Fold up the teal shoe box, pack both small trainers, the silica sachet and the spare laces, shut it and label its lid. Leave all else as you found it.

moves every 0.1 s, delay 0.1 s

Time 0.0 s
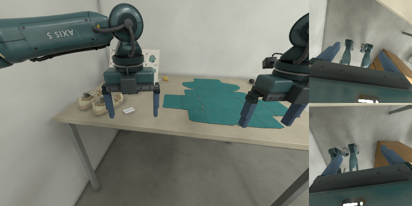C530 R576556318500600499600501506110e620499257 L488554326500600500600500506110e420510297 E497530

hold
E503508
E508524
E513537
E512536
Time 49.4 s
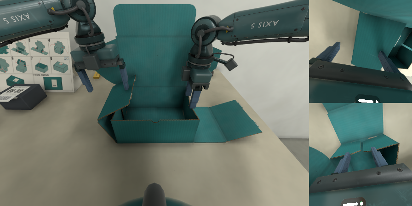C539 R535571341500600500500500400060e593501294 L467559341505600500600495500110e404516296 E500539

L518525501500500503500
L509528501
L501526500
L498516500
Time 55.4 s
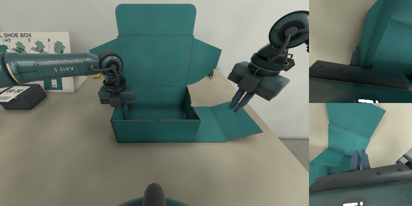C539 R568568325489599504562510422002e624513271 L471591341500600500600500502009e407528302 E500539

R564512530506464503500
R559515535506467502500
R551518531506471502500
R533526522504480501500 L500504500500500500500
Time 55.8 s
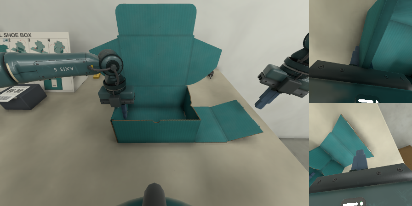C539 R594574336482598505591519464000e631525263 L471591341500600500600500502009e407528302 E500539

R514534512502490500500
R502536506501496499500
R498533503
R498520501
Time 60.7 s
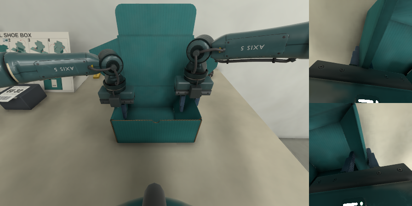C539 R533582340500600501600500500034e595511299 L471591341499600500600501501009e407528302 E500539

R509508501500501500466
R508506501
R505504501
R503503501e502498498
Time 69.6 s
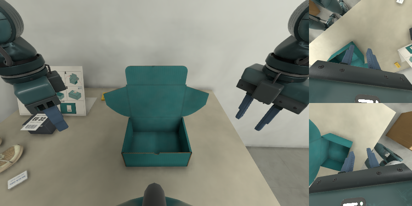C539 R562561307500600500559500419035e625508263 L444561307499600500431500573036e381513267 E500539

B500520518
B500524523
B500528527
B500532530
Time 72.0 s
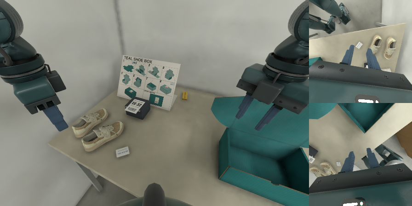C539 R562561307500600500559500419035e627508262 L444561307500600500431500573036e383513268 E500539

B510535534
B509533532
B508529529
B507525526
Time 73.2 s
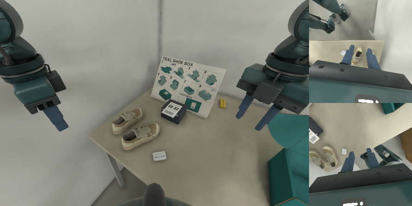C539 R562561307500600500559500419035e624508264 L444561307500600500431500573036e380513267 E500539

hold
hold
L503507510500499500540
L505514521500499500540
L508522533500498500540
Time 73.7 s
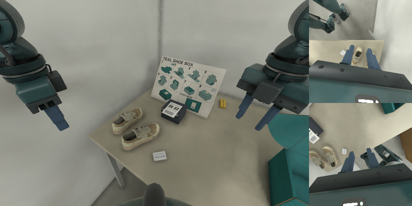C539 R562561307500600501559500419035e625508264 L444562308500600500431500572036e381513268 E500539

L510528541500497500540
L512531544500497500540
L512531545501497499533e523503531
L511531545501497499500
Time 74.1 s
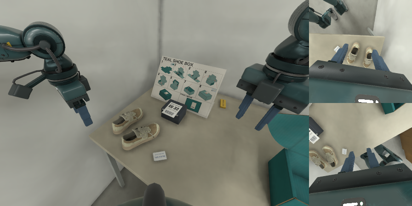C539 R562561307500600500559500419035e625508264 L448574324500600499428500570072e388514280 E500539

L511531546501497500500
L512531546500497500500
L512531546500496499500
L512531546501496499500
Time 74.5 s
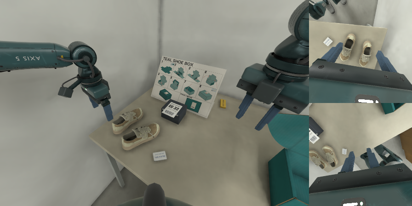C539 R562561307500600501559500419035e625508264 L453587344500600499425500567096e399518294 E500539

L512531546501497500500
L511531545501497500500
L511530544501497500500
L509524536501497500500
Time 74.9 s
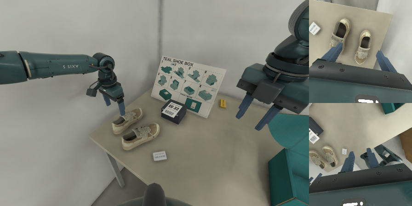C539 R562561307500600501559500419035e625508264 L458601363500600499422501563096e414528305 E500539

L507517526
L504509514
L501503505
L500500501
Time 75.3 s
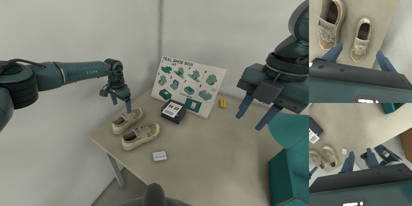C539 R562561307500600500559500419035e624508264 L461609375500600499420500561096e426536311 E500539

hold
L500502500
L499510501500499500500
L498520502500498500500
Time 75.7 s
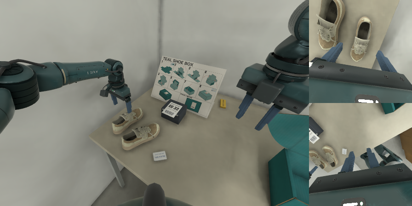C539 R562561307500600500559500419035e625508264 L461609375500600500420500561096e426536311 E500539

L499528502500498500500
L499532502500498500500
L499533501
L499530501
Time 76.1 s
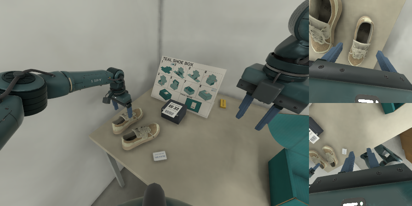C539 R562561307500600500559500419035e625508264 L460621376500600500419500558096e428543312 E500539

L500524500
L500518500
L500513500
L500510500
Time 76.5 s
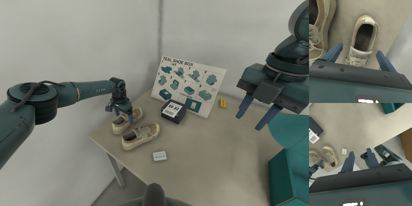C539 R562561307500600500559500419035e625508264 L460631376500600500419500558096e431550312 E500539

L500506500
hold
hold
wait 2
L500500500500500500460
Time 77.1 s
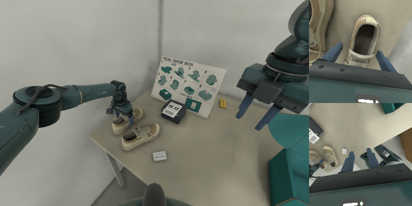C539 R562561307500600500559500419035e625508264 L460634376500600500419500558096e432552312 E500539

L500500500500500500460
L500500500500500500460
L500500500500500500460
L500500500500500500460
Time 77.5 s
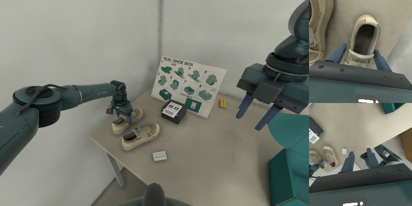C539 R562561307500600500559500419035e625508264 L460634376500600500419500558072e432552312 E500539

L500500500500500500460
L500500500500500500460
L500500500500500500490
L500498500500500500490
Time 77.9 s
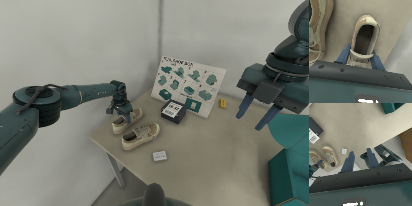C539 R562561307500600500559500419035e625508264 L460634376500600500419500558051e432552312 E500539

L500488500500500500490e498488501
L500475500500500500490
L500462500500500500490
L500455500
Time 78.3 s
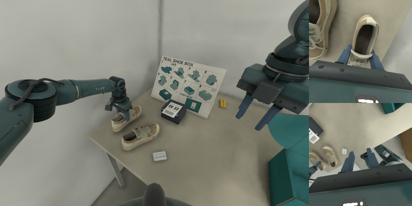C539 R562561307500600500559500419035e625508264 L460627376500600500419500558049e430547312 E500539

L500451500
L500452500
L500459500
L500468500
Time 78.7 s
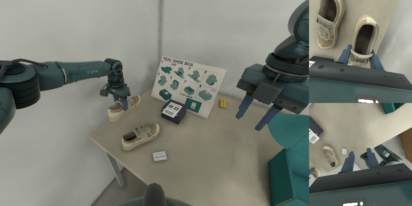C539 R562561307500600500559500419035e625508264 L460607376500600500419500558048e426536311 E500539

L500482500
hold
hold
hold
hold
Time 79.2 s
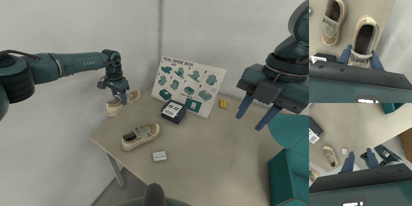C539 R562561307500600500559500419035e625508264 L460600376500600500419500558048e426532310 E500539

R490506505500500500540 L496498489501500500500
R478513511500500500540 L491497477
R465519517500500500540 L484495464
R458524522500500500540 L480495454
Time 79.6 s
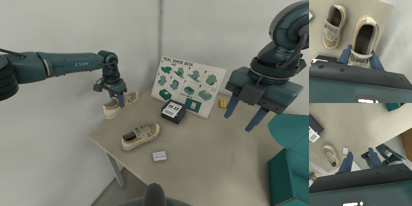C539 R556565310500600500559500419049e621506268 L457600369500600501419499558048e419529308 E500539

R455527524500500500540e459489542 L478494450e455484471
R454527524500500500533e456493541 L478494449e459487469
R453527524e454500539 L479494449e461491467
R453527524e454506536 L478494449e464495466
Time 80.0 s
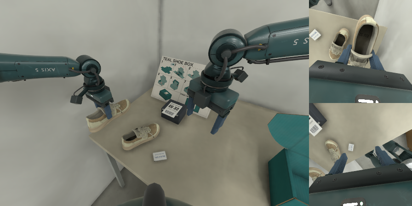C539 R536577320501600500559499419085e604501286 L448597348500600501419500558048e400523296 E500539

R454527524e454510533 L478494449e465498463
R454527524e454514530 L478494450e467502461
R454527524e453518526 L478495450e468506459
R454527525e452521523 L478495449e470511455
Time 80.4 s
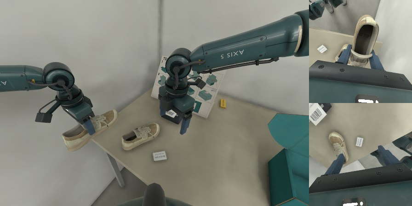C539 R516589330501600500559499419096e584505301 L439595326500600501419500558048e385522280 E500539

R454527525e452524519 L478495449
R454527525e452527515 L479495451
R454527525e451531511 L482496461e482526458
R456526524e451533507 L486497472500500501500
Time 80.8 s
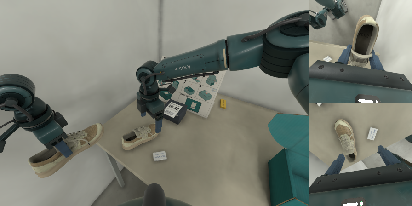C539 R496600341501600500559500419096e562516310 L430593305501600500419500558048e373529259 E500539

R464522520500500501500e459529503 L492498485
R474516515
R487509509
hold
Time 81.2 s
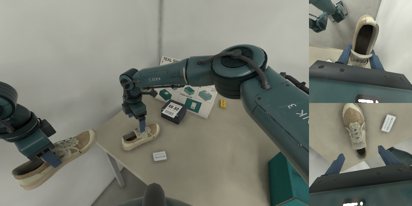C539 R482609348500600499559500420096e544529311 L428592299500600500419500558048e370535251 E500539

hold
hold
hold
hold
R500510501
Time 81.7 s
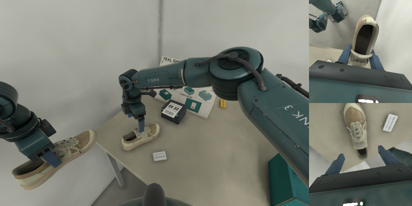C539 R482609348500600500559500420096e543530311 L428592299500600500419500558048e370535251 E500539

R500521501500501499500
R500530501
R500532502500501500500
R500532501
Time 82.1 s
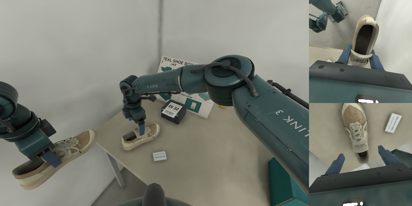C539 R482617349500600500559500419096e541535311 L428592299500600500419500558048e370535251 E500539

R500529501e498525500 Le500501500
R500524501
R500519500
R500514500
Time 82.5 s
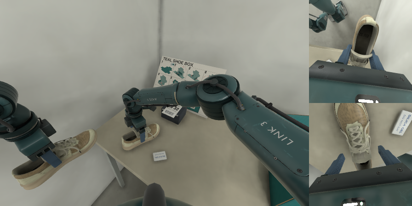C539 R481630349500600500558500419096e540545311 L428592299500600500419500558048e370535251 E500539

R500510500
R500505500
R500501500
R500500500
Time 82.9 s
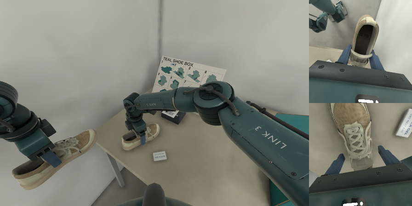C539 R481634349500600500558500419096e539548311 L428592299500600500419500558048e370535251 E500539

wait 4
R500499499
hold
hold
hold
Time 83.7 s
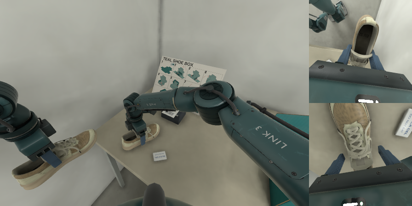C539 R481634349500600500558500419096e539548311 L428592299500600500419500558048e370535251 E500539

R500500500500500500460
R500500500500500500460
R500500500500500500460
R500500500500500500460
R500500500500500500460
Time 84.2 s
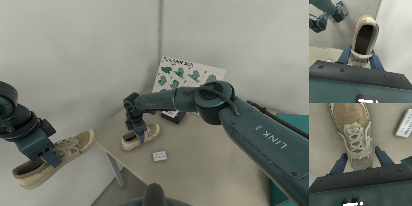C539 R481634349500600500558500419074e539548311 L428592299500600500419500558048e370535251 E500539

R500500500500500500460
R500500500500500500460
R500500500500500500490
R500494499500500500490
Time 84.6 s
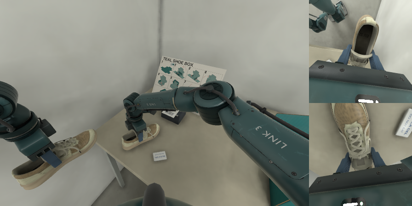C539 R481634349500600500558500419051e539548311 L428592299500600500419500558048e370535251 E500539

R500482499500500500490
R500468500500500500490
R500458500500500500490
R500452500
